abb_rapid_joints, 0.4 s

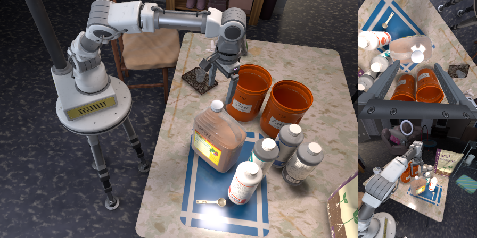R joints 78 37 51 63 152 -91 139, 365 -429 367, 0 0 -100, -11 99 0, 80. Torso joints 262. Camera -23 -911 1021, 27 53 -80, 90 -43 2
MoveAbsJ [78.2,37.1,51.1,62.9,152.0,-91.4,139.5], vmax, fine, tool0;
g_MoveTo 80.0;
Set_torso [261.8];

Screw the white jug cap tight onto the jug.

MoveAbsJ [77.8,37.1,51.0,62.0,152.0,-92.3,139.3], vmax, fine, tool0;
